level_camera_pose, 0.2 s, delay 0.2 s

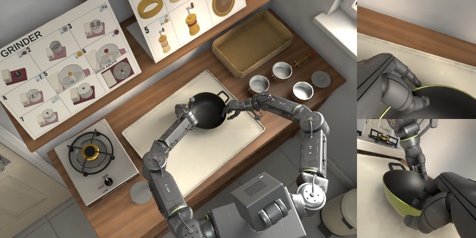R 217 1568 664, -46 84 -28, -87 -38 31, 10, tips 13 24 104, 12 55 106, 6 37 62, -8 34 56, -18 33 50. L 32 1570 724, 49 69 53, 87 -37 -31, 10, tips 13 -24 105, 13 -55 106, 6 -37 62, -9 -34 55, -18 -33 50. Base. Camera 1629, -1 92 38, 100 1 0
R554892416454584472413462531010t500500500i500500500m500500500r500500500l500500500 L508892431549569553587463469010t500500500i500500500m500500500r500500500l500500500 B500500500

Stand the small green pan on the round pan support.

R554892416454584471413462531003t500504500i501494500m500499499 L508892431549569553587463469001t500493500i500505500l501500500
